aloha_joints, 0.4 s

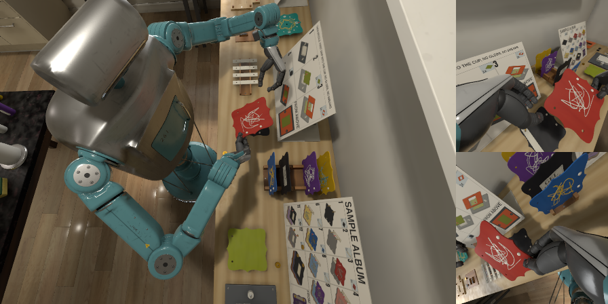R joints 66 32 -71 118 -105 58 -50, 379 66 1009, -34 91 -23, 51 -3 -86, 0, tips 16 40 124, 21 51 125, 3 51 125. L joints 24 54 7 120 86 -91 44, 410 276 1052, -25 -59 -77, -97 9 24, 22, tips 15 -28 124, 21 -65 125, 4 -65 126. Torso joints 315. Base. Camera 472 -216 1718, -16 28 -95, 94 32 -6
[0.411, 0.944, 0.125, 2.100, 1.499, -1.583, 0.764, 0.23, 0.015, -0.028, 0.124, 0.021, -0.065, 0.125, 0.004, -0.065, 0.126, 1.158, 0.557, -1.235, 2.051, -1.831, 1.019, -0.865, 0.00, 0.016, 0.040, 0.124, 0.021, 0.051, 0.125, 0.003, 0.051, 0.125, 0.315, 0.000, 0.000, 0.000]

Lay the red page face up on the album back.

[0.118, 0.910, 0.382, 2.071, 1.460, -1.504, 0.031, 0.23, 0.015, -0.028, 0.124, 0.021, -0.065, 0.125, 0.004, -0.065, 0.126, 1.060, 0.299, -1.308, 1.829, -1.880, 1.036, -0.525, 0.00, 0.021, 0.073, 0.106, 0.019, 0.029, 0.113, 0.005, 0.043, 0.121, 0.314, 0.000, 0.000, 0.000]
